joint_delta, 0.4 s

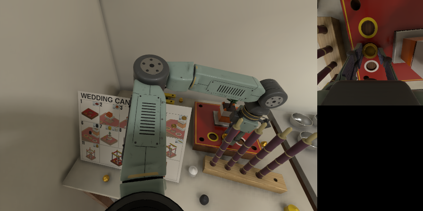R joints 7 107 96 106 77 88 9, 487 -396 834, 7 11 -99, 86 -51 1, 41. Torso joints 612. Base. Head -14 44. Camera 236 -20 1345, 69 -18 -70, -25 -97 0

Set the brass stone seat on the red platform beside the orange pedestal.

R498507488498489505502490 B500500500
